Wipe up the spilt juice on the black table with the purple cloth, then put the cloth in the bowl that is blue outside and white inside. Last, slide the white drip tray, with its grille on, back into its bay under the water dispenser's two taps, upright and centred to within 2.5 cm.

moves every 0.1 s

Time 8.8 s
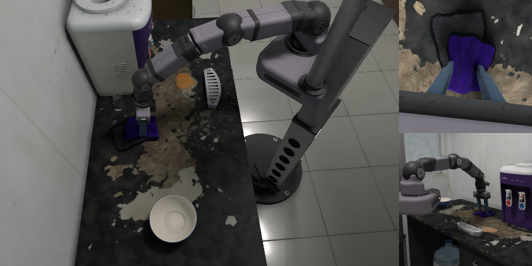C560 R443746399483599498487500599046e522646424

hold
hold
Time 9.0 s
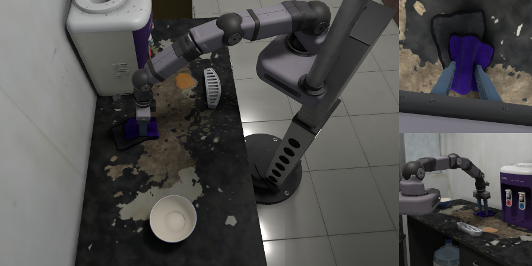C560 R443746399483599498487500599046e522646424

R501503501500500499485
hold
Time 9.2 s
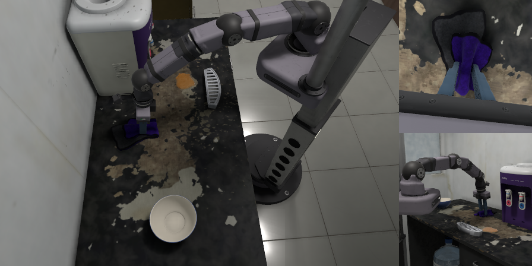C560 R443746399484599498487500599031e522646424

hold
R501503500501500500484
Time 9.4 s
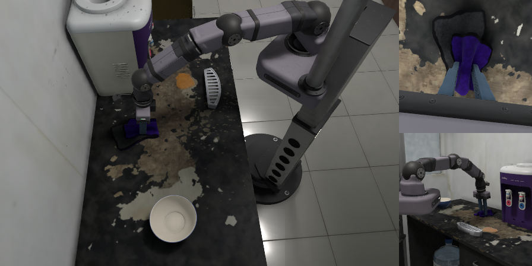C560 R443746400484599498487500599017e522647424

hold
hold
